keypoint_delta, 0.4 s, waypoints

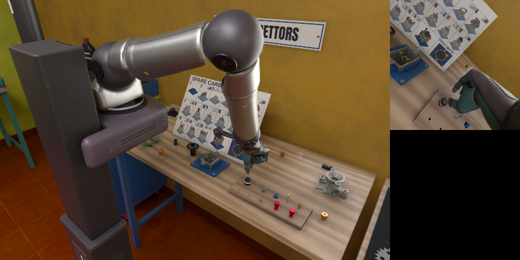R 181 578 761, 1 100 2, 50 -2 86, 7, tips 15 31 125, 16 62 125, 7 44 74, -10 40 66, -21 39 59. Base. Camera 657, -1 48 87, 100 2 0

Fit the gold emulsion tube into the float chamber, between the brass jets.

R628496380499499491499500501t500499500i500501500m500500500r500500500l500500500
